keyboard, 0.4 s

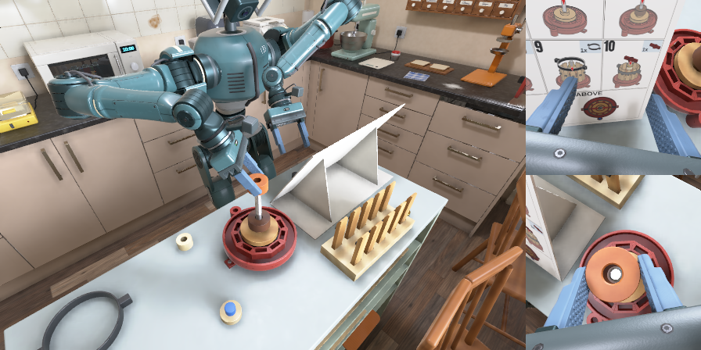R -23 393 467, 55 84 -4, -8 0 -100, 50. L 84 429 668, 29 73 -62, -91 0 -42, 71. Base. Camera 617, -1 63 78, 100 2 0

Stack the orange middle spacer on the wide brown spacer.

R> f55 x10
